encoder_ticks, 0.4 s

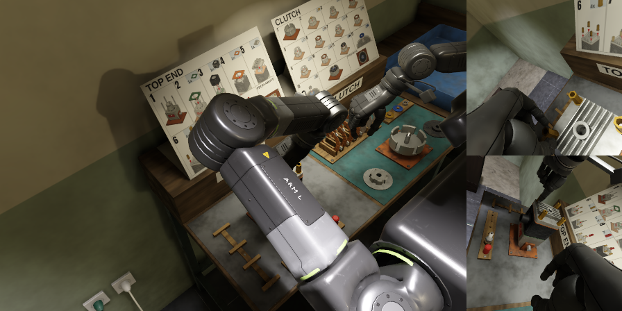R joints 119 79 -119 129 103 -51 -16, 341 -234 1090, 0 0 -100, 49 87 0, 13, tips 15 27 124, 15 67 125, 6 43 74, -10 40 66, -22 40 59. L joints 116 3 -116 103 99 -97 159, 387 38 1082, 0 0 -100, -38 -93 0, 10, tips 15 -30 124, 15 -65 125, 6 -43 74, -10 -40 66, -22 -39 59. Torso joints 392. Base. Camera -42 435 1787, 58 -37 -72, -62 -78 -10
3401,2945,698,3512,3223,1473,1870,13,15,27,124,15,67,125,6,43,74,-10,40,66,-22,40,59,3368,2081,734,3224,3171,942,3862,10,15,-30,124,15,-65,125,6,-43,74,-10,-40,66,-22,-39,59,392,0,0,2048

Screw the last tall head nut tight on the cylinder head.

3401,2944,698,3511,3223,1473,1870,13,15,27,124,15,67,126,6,43,74,-10,40,66,-22,40,59,3367,2081,732,3220,3177,941,3870,9,15,-30,124,15,-65,125,6,-44,74,-10,-41,67,-21,-39,59,392,0,0,2048
